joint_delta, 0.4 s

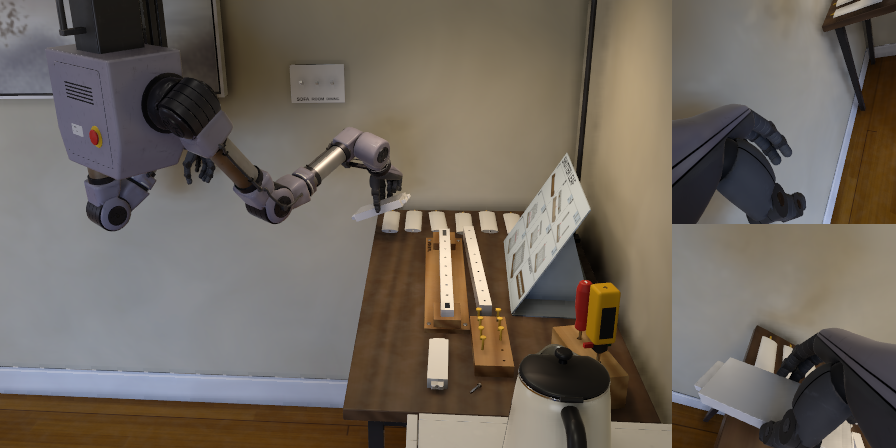R joints 33 -5 77 11 -73 -23, 660 -179 114, 6 3 -100, 91 41 6, 50, tips 16 12 124, 23 77 125, 5 77 125, -12 43 56, -28 40 51. L joints -3 3 139 0 -107 1, 369 289 158, -13 5 -99, -99 -1 13, 42, tips 15 -18 124, 23 -76 126, 5 -75 125, -13 -76 122, -34 -76 109. Torso joints 523. Base. Camera -793 -1527 853, 64 67 -37, 72 -70 -3

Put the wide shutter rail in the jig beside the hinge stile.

R509503508349586353485t504537490i498481496m500482495r500500500l500500500 L500500500500500500501t500501500i500500500r500500500l500500500 B500500500
